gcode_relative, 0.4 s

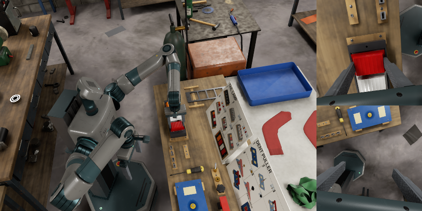R 417 -299 446, 0 0 -100, 0 -100 0, 128. L 471 216 76, 0 0 -100, -93 -38 0, 75. Base. Camera 805 -856 1541, -25 62 -75, 96 26 -11

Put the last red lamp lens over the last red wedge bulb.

T2 G91 G1 X0.1 Y1.0 Z-5.7 A0.0 B0.0 C0.0 S64.9
